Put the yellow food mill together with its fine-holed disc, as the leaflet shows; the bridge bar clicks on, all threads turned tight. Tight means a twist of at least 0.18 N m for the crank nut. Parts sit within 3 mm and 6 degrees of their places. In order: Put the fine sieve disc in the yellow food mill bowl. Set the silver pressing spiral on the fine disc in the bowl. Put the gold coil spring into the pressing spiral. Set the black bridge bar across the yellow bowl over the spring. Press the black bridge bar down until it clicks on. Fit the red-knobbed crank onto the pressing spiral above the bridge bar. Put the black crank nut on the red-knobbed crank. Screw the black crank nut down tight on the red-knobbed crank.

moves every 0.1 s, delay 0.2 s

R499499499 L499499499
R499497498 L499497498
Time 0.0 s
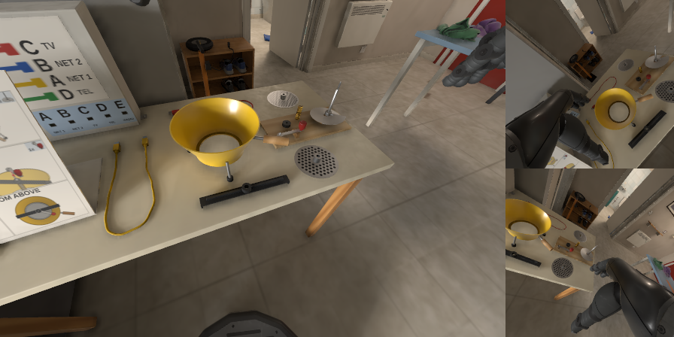C551 R567523295500600500490500600096t515488623i521606624m504606625r487607622l472604602e628522247 L476503310500600500510500401096t515512623i521394624m504394625r487393622l472396602e413489256 E494532

R499493498e499498502 L499493497e501499504
R499487497501500500500e499494503 L499488496501500500500e501497505
R499483497e499488502 L499483496e502492505
R499479496e499483499 L499479496e503487502
R499475497e498479499 L500475497e504483501
R499472498e498476498 L500472498e505480500
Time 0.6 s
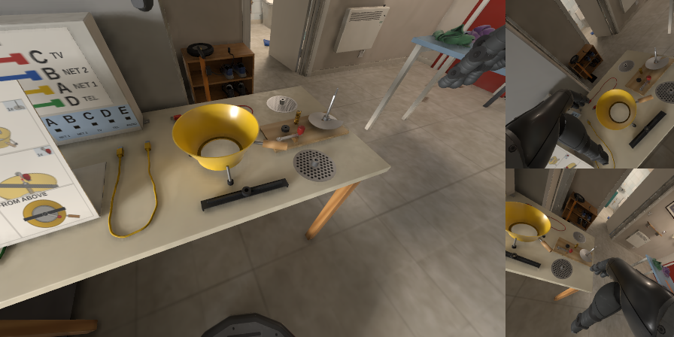C550 R567524297500600501490499600096t515488623i521606624m504606625r487607622l472604602e627523250 L476504311500600501510501401096t515512623i521394624m504394625r487393622l472396602e413491259 E494532

R499468499501500500500e497473499 L499469499501500500500e506478499
R499468499e497472497 L498468499e506477497
R499471499e498474497 L498472499e505478497
R499473499e498474496 L499473499e505478496
R499476499e499476495 L499476499e504479497
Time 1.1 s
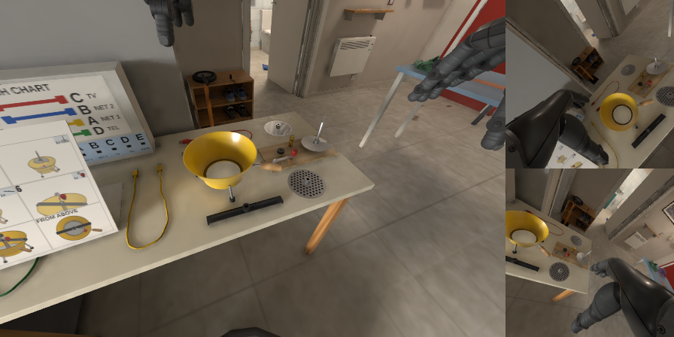C545 R565527307500600502490498599096t515488623i521606624m504606625r487607622l472604602e625529261 L475507321500600502511502401096t515512623i521394624m504394625r487393622l472396602e414499269 E494532

R499476499e499476495 L499476499e504479497
R499475499e499475495 L499476499e504479496
R499475499e498476496 L499476499e504480496
R499478499e499479496 L499478500e504481497
R499478499e498479497 L499478500e504481497
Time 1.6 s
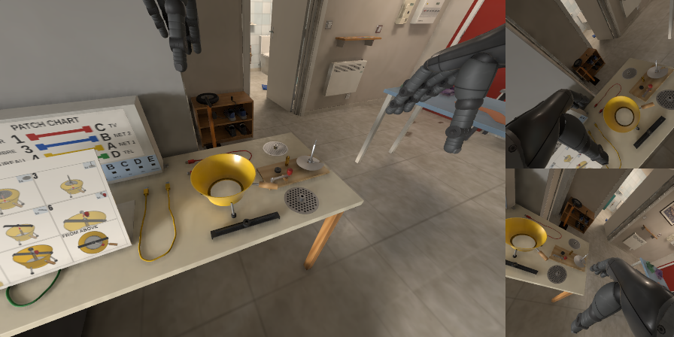C541 R564531316500600501489499599096t515488623i521606624m504606625r487607622l472604602e623531267 L474511329500600501511501401096t515512623i521394624m504394625r487393622l472396602e415503275 E494532

R499478500e499479497 L499479499e504481497
R499479500e499479497 L499480499500500500500e503482498
R499478499e499478497 L499478499e503481498
R499475499e498476498 L499475499e504479498
R499474499e498475498 L499474499e504478498
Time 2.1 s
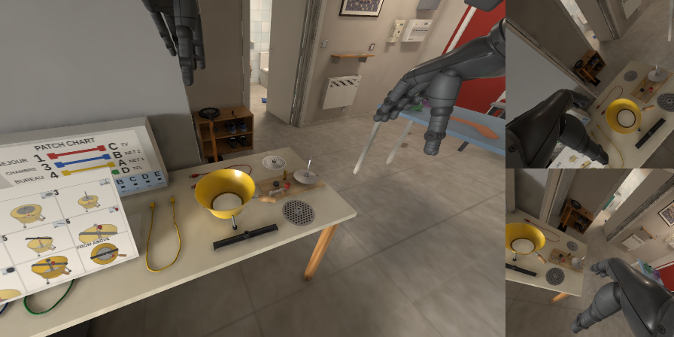C538 R564534323500600501489499599096t515488623i521606624m504606625r487607622l472604602e622535273 L473513336500600501511501401096t515512623i521394624m504394625r487393622l472396602e416508281 E494532

R499474499e498474498 L498474500e504478498
R499474500499500500500e498474498 L498475500e504478498
R499474500e498476499 L498476500e504479499
R498475500e498477499 L499476499499500500500e504480499
R498476499e499477499 L499476500e504480500
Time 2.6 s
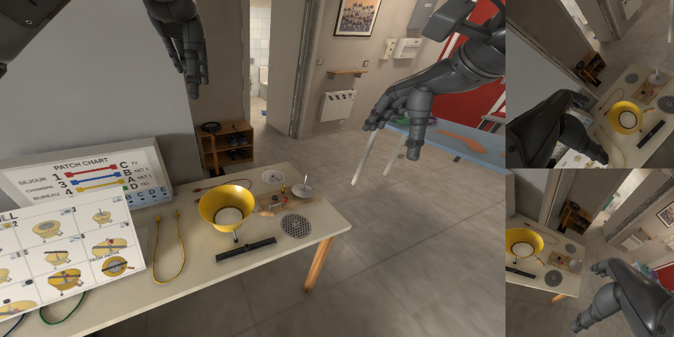C535 R563536330500600501489499599096t515488623i521606624m504606625r487607622l472604602e620537279 L472516343500600501511501401096t515512623i521394624m504394625r487393622l472396602e417512286 E494532

R499476499e499477499 L499475500e504479500
R499474499e499476499 L499475500e503479500
R499473500e498476500 L499474499e503479500
R499474500e498477501 L499476499e503481501
R499476499e498479501 L498476499e504482502
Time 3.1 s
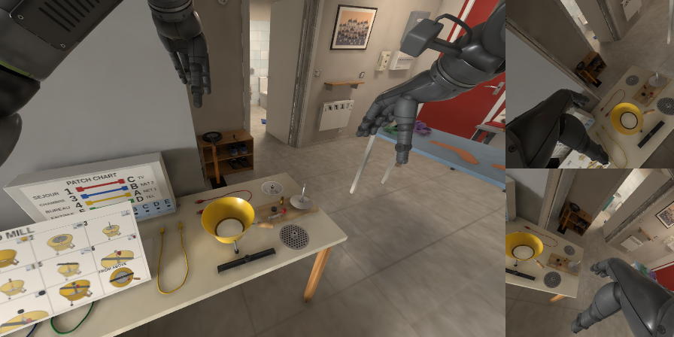C533 R562538335500600500489500599096t515488623i521606624m504606625r487607622l472604602e619539283 L471518348500600500511500401096t515512623i521394624m504394625r487393622l472396602e418515290 E494532

R498477499e498480502 L498477500e504484503
R498479499e499481502 L499479499e503485504
R499483499e500483501 L499483499e501487505
R499489499e500489500 L499489499e501493505
R499493499e499495501 L498493499e503499504
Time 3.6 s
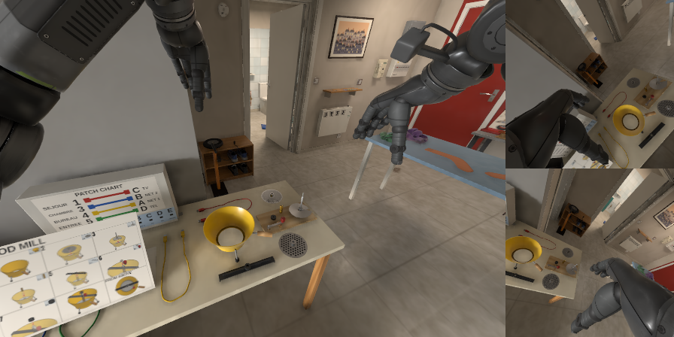C532 R562539337500600500489500599096t515488623i521606624m504606625r487607622l472604602e618541285 L471519350500600500511500401096t515512623i521394624m504394625r487393622l472396602e420518293 E494532

hold
hold
L499498498
hold
hold
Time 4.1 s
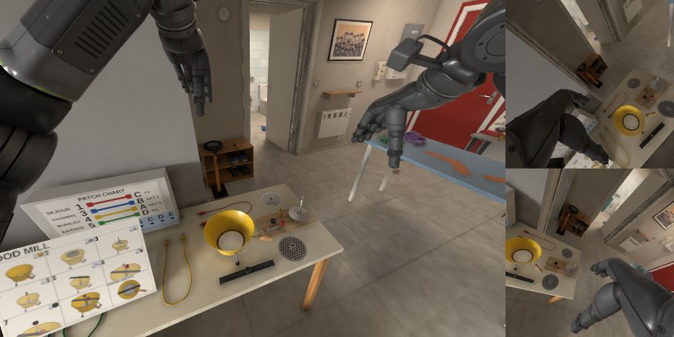C532 R562540338500600500489500599096t515488623i521606624m504606625r487607622l472604602e618543286 L471520350500600500511500401096t515512623i521394624m504394625r487393622l472396602e420521295 E494532

B501499501
B504495507
B509488519
B516480533
R502500502499500500500 B524473546
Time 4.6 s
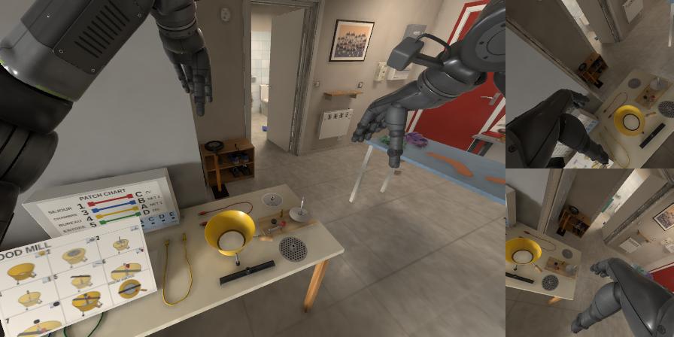C532 R562540338500600501489499599096t515488623i521606624m504606625r487607622l472604602e619543285 L471520351500600500511500401096t515512623i521394624m504394625r487393622l472396602e421521296 E494532

B530466557
B535461566
B539457573
B542455577
B543453580
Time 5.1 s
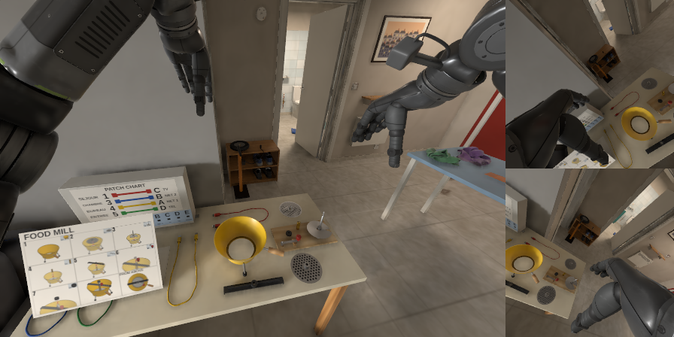C532 R562540338500600500489500599096t515488623i521606624m504606625r487607622l472604602e617542281 L471520351500600500511500401096t515512623i521394624m504394625r487393622l472396602e420521296 E494532

B542453580
B540455577
B538458572
R497498497 B535462565
B529467556
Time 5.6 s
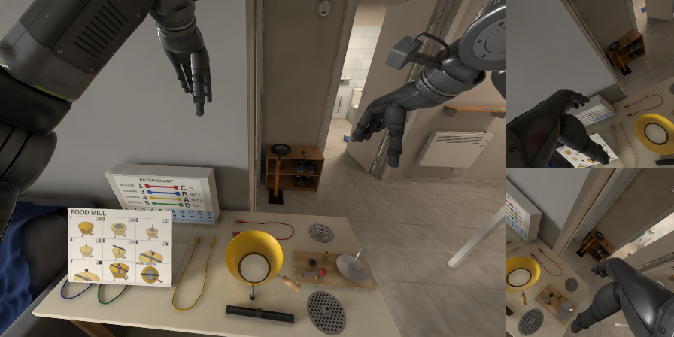C532 R561540338500600500489500599096t515488623i521606624m504606625r487607622l472604602e616542281 L470520351500600500511500401096t515512623i521394624m504394625r487393622l472396602e419521295 E494532

B523474544
B516481531
B509489518
hold
hold
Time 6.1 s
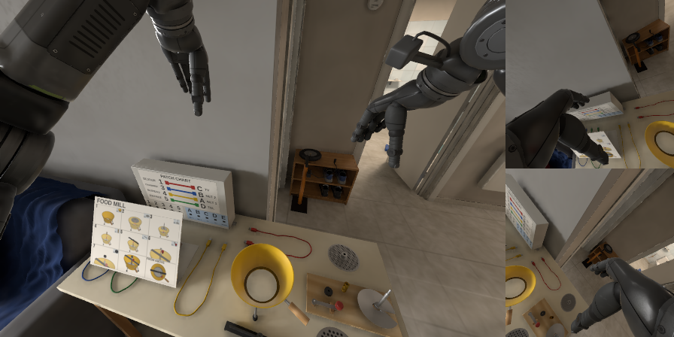C532 R561540337500600500489500599096t515488623i521606624m504606625r487607622l472604602e616542285 L470520350500600500511500401096t515512623i521394624m504394625r487393622l472396602e418521293 E494532

hold
hold
hold
hold
hold
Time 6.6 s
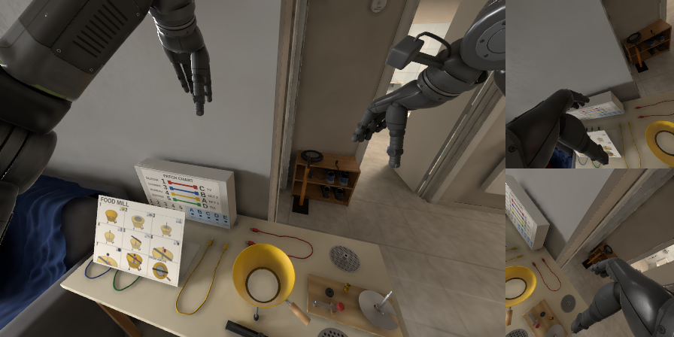C532 R562540338500600500489500599096t515488623i521606624m504606625r487607622l472604602e618542287 L471520351500600500511500401096t515512623i521394624m504394625r487393622l472396602e420521295 E494532

hold
hold
hold
hold
E499501
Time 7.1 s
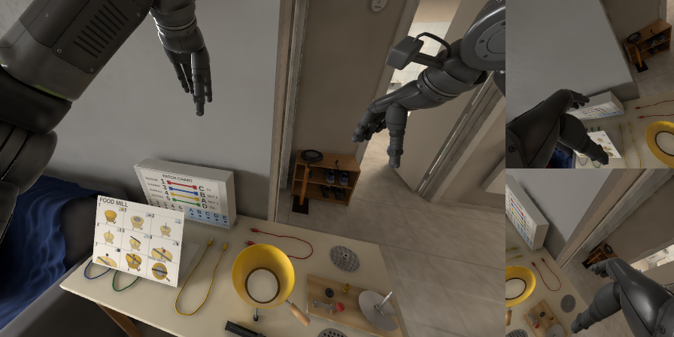C532 R562540337500600500489500599096t515488623i521606624m504606625r487607622l472604602e618542286 L471520350500600500511500401096t515512623i521394624m504394625r487393622l472396602e420521295 E494532

E493517
E481544
E468572
E462585
E466574
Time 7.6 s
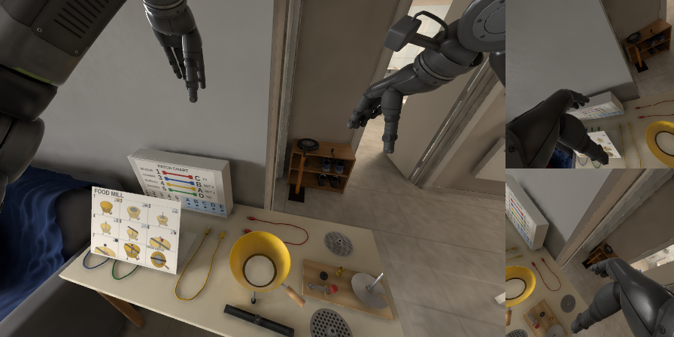C537 R557538341500600500485500599096t515488623i521606624m504606625r487607622l472604602e615540291 L466518350500600500515500401096t515512623i521394624m504394625r487393622l472396602e418519293 E492537

hold
hold
hold
hold
hold
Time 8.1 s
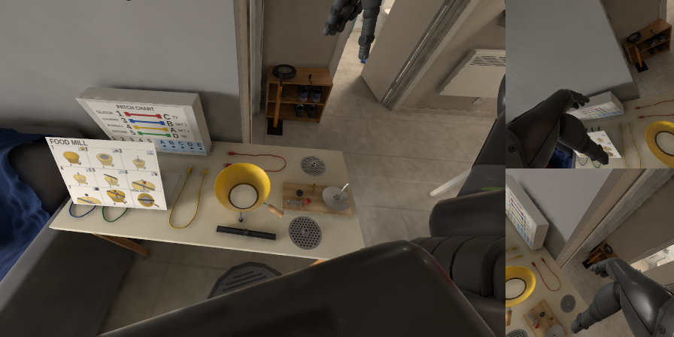C554 R542532351500600500473500596096t515488623i521606624m504606625r487607622l472604602e606534310 L450512349500600500528500404096t515512623i521394624m504394625r487393622l472396602e410513286 E484554

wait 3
R497500498499500501500
R494502497498500503500
R489505496495500506500
R484508494492500509500
R479510493489500513500e502504499
R475511490486500516500e502505499
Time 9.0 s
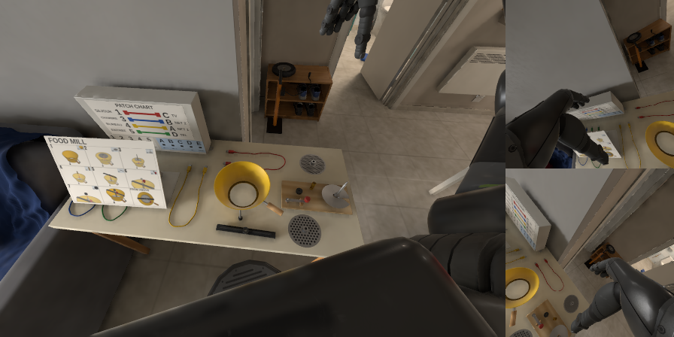C554 R540533351496600497472502596096t515488623i521606624m504606625r487607622l472604602e606535310 L450512349500600500528500404096t515512623i521394624m504394625r487393622l472396602e409513286 E484554

R471511488483502519500e503505498
R468511484478503521500e501510501
R465508483474505524500e501511501
R464504481470506525500e502510500
R463500481465509527500e503512499
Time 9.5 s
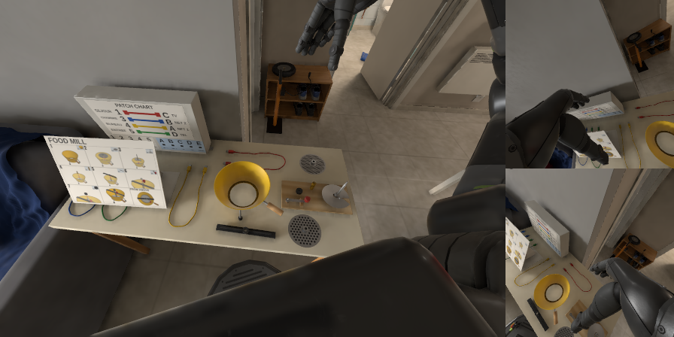C554 R527538345471592473471518594096t515488623i521606624m504606625r487607622l472604602e606537310 L450512349500600500528500404096t515512623i521394624m504394625r487393622l472396602e410513286 E484554

R464494482459511528500e503513499
R467488487454514528500e502513499
R471481494449516528500e502513499
R475477502444517527500e502515498
R481474513438518526500e503515498
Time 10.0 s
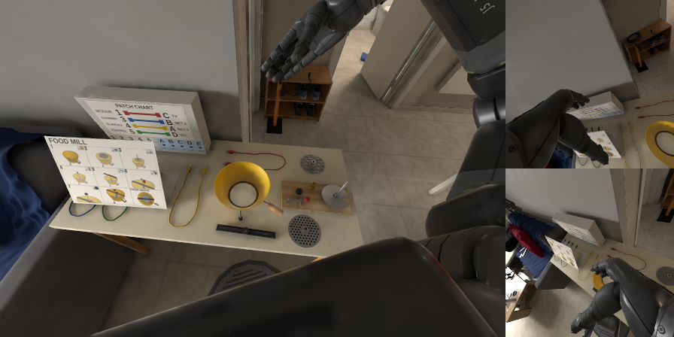C554 R509536336433542439468558575096t515488623i521606624m504606625r487607622l472604602e607543310 L450512349500600500528500404096t515512623i521394624m504394625r487393622l472396602e409513286 E484554

R487476525434519525500e502515498
R494480538431519523500e503515497
R501488550427519522500e504514496
R509500561424518522500e504516495
R516513568423518521500e504515495
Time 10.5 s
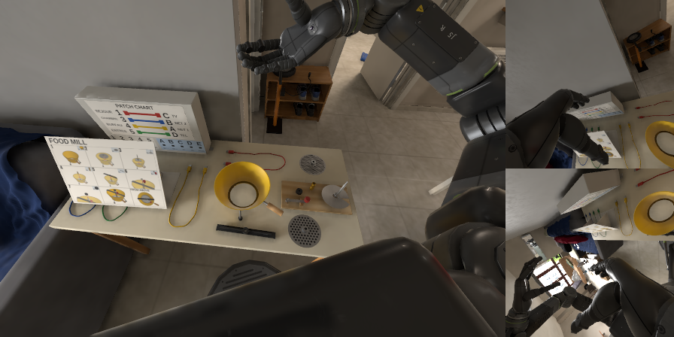C554 R500523345417456466450586509096t515488623i521606624m504606625r487607622l472604602e608550310 L450512349500600500528500404096t515512623i521394624m504394625r487393622l472396602e409513286 E484554

R522529572421517522500e504516494
R526546570421516522500e504515494
R530561566422516523500e504513494
R537576563423519524500
R547593562426525523500
